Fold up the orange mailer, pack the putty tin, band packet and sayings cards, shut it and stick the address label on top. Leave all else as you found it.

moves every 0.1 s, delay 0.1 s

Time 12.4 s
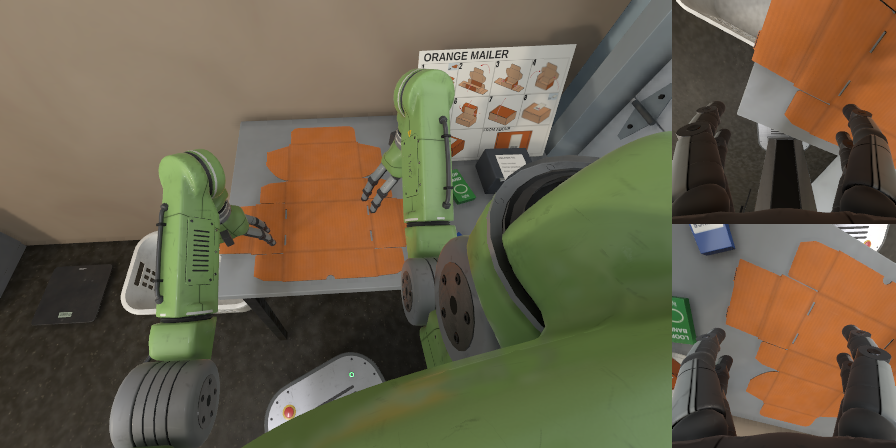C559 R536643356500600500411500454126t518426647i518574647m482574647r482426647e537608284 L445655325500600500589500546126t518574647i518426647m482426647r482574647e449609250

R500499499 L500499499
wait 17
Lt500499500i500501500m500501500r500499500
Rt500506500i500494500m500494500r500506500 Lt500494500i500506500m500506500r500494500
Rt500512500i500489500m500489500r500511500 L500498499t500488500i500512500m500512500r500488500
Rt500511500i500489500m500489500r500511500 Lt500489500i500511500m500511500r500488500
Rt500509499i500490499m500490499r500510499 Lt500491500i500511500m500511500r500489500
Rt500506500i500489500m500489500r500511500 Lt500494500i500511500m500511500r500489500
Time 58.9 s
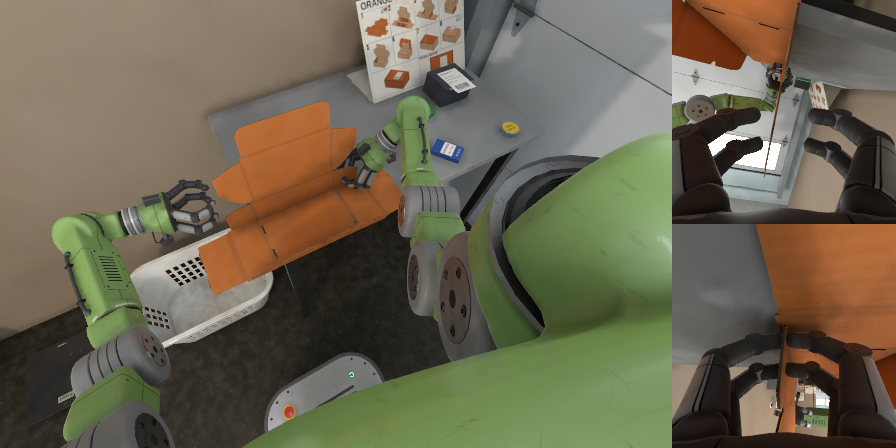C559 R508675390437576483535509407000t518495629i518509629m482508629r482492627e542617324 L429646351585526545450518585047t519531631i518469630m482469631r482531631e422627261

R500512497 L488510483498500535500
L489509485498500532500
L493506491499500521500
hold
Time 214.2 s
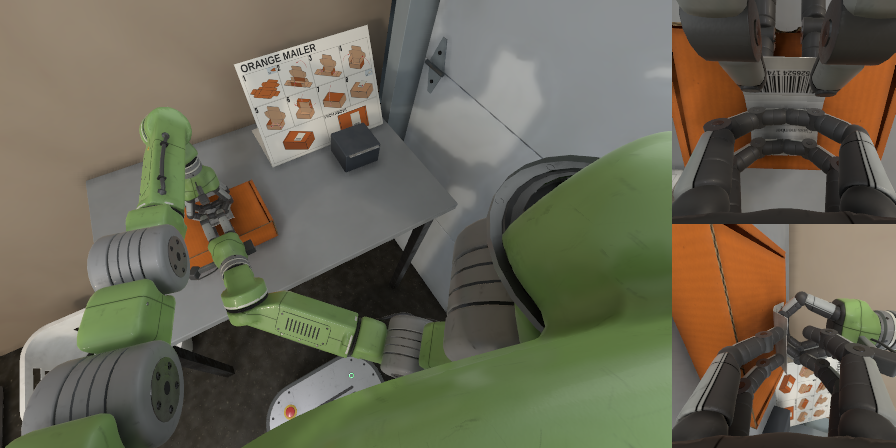C559 R431659343454531583485405527023t518491647i518531647m482529647r482491649e533637268 L422668358508599486413501451000t518506628i518496628m482495628r482505628e434597292

R508498486501500500500 Li500522484m500523484
R511496480 Lt500486491
R513495476502500501500r500504498 Lm500524484r500476485
R515493474504500503500r500502499 Lt500485490i500522483r500476484
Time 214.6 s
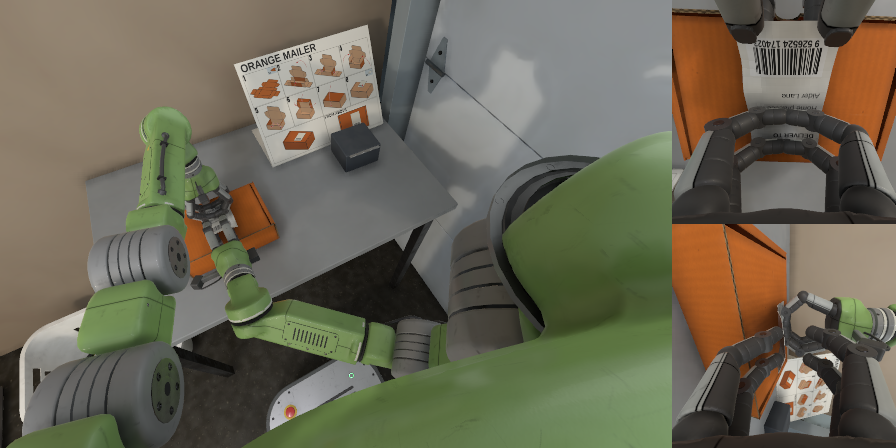C559 R434658337454530583485405526023t518493646i518532647m482531647r482492648e536637267 L422668358508599486413501451000t518506629i518497629m482495628r482505628e434598292

R515492475506500504500
R509494484505500503500
R503497494
R500499499
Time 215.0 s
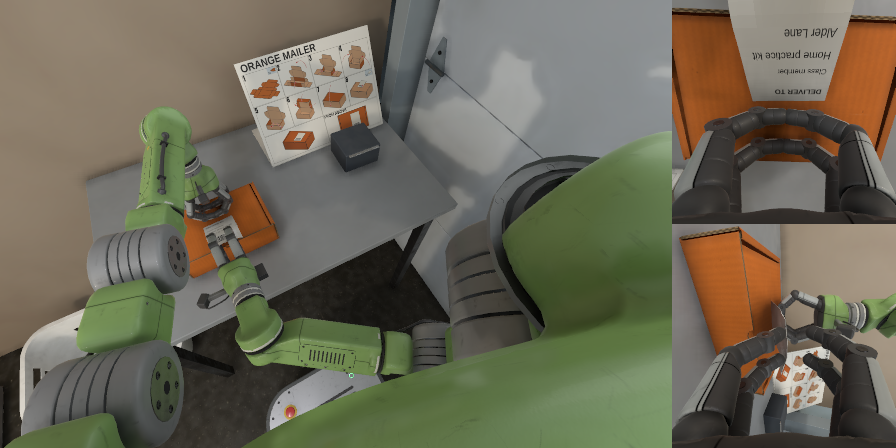C559 R438655329452523585489403520021t518495645i518532647m482531647r482493648e544637266 L422668358508599486413501451000t518506629i518496629m482495629r482505628e434597292

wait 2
Lt500489492i500518487m500519488r500481488
Lt500494495i500512492m500513493r500487493
Lt500498498i500505496m500507497r500493497
R499501501 Lt501502500i500500499m500502500r500498500
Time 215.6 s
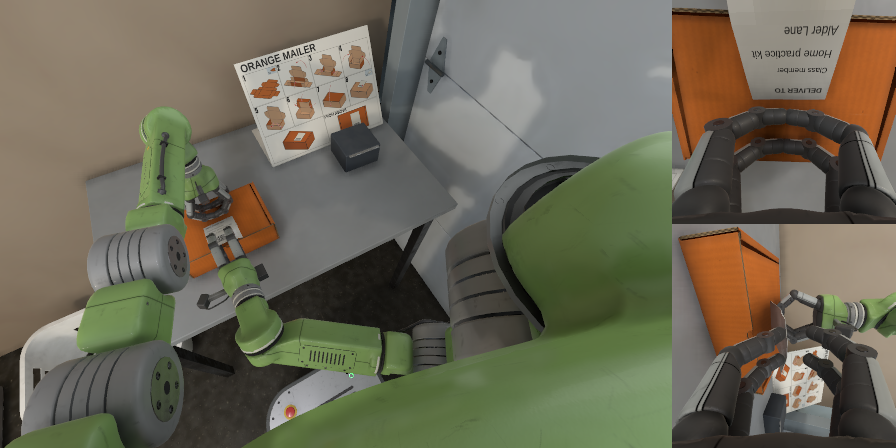C559 R438655329452523585489403520021t518495645i518532647m482531647r482493648e544637266 L422668358508599487413501451000t518507629i518497629m482495628r482505628e434597292

Lr500499501
Lm500501501r500499501
Li500501500r500499501
Lm500500501r500500501
hold
Ri500496501m500496501 Lt500497498i500505497m500503499r500497499
Lt500490494i500514490m500511493r500489494
